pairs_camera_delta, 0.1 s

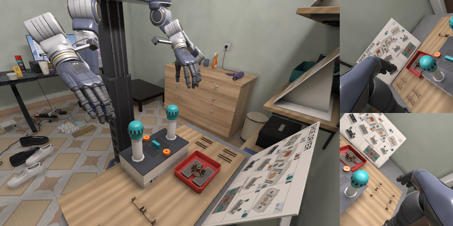R -203 -5 454, 3 91 42, 83 21 -51, 96, tips 15 -12 123, 21 106 124, 4 106 125, -13 106 121, -27 101 104. L 60 -132 700, 4 91 42, -41 -36 83, 96, tips 15 12 123, 21 -101 126, 4 -107 126, -12 -107 121, -28 -105 102. Base. Camera 529, 4 -88 -48

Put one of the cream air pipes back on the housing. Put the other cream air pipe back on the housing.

done
